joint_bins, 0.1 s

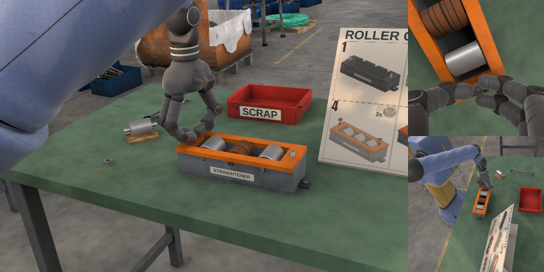R joints 129 29 -119 123 -65 24 13, 623 -96 922, 0 0 -100, -98 22 0, 3, tips 0 -15 158, 15 12 161, -15 11 160. Torso joints 515. Base. Camera 63 -713 1306, 63 65 -42, 69 -72 -8

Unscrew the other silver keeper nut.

131 126 124 128 131 129 91 0 128 128 128 128 127 128 128 129 129 127 128 128 128
